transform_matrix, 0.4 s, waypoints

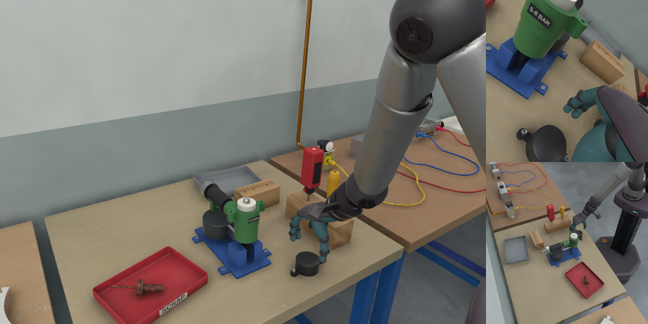R 468 -154 916, 1 0 -100, 91 -42 1, 78, tips 15 0 124, 23 93 126, 7 93 125, -10 40 66, -22 39 59. Camera 234 522 1455, 48 -77 -42, -84 -53 2
matrix: 0.416 0.909 0.009 0.468 0.910 -0.416 -0.002 -0.154 0.002 0.009 -1.000 0.916; gripper: 0.078; thumb: 0.015 0.000 0.124; index: 0.023 0.093 0.126; middle: 0.007 0.093 0.125; ring: -0.010 0.040 0.066; little: -0.022 0.039 0.059

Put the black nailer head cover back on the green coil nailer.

matrix: 0.416 0.909 0.009 0.467 0.909 -0.416 -0.001 -0.153 0.002 0.008 -1.000 0.880; gripper: 0.064; thumb: 0.015 0.013 0.125; index: 0.023 0.088 0.126; middle: 0.007 0.086 0.125; ring: -0.010 0.040 0.064; little: -0.021 0.040 0.058
